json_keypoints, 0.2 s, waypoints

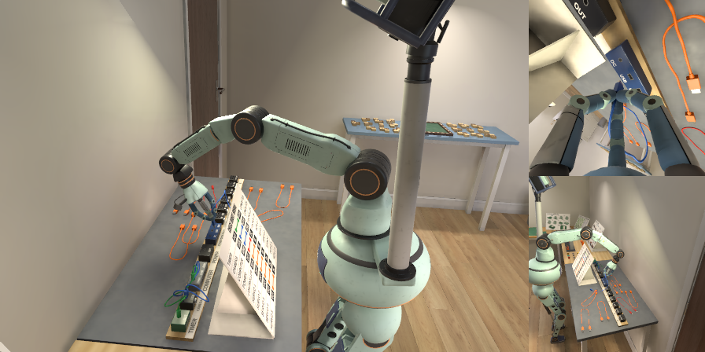R 490 -202 102, -53 0 -85, 40 -89 -24, 1, tips 0 -9 147, 7 4 145, -7 5 147. Base. Camera 216 1048 843, 6 -91 -41, -100 -8 4
{"arm": {"points": [553.4, -201.4, 203.8, 485.9, -192.4, 104.4, 494.4, -211.3, 99.2], "thumb": [0.0, -9.4, 146.6], "index": [6.7, 3.8, 145.1], "middle": [-7.4, 5.1, 147.2]}, "base": [0.0, 0.0, 0.000]}

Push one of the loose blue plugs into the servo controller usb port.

{"arm": {"points": [552.9, -201.6, 197.7, 485.9, -193.8, 98.0, 494.0, -211.5, 93.2], "thumb": [0.0, -3.4, 143.6], "index": [2.7, 1.8, 143.1], "middle": [0.6, 0.1, 142.2]}, "base": [-0.2, 0.1, 0.000]}
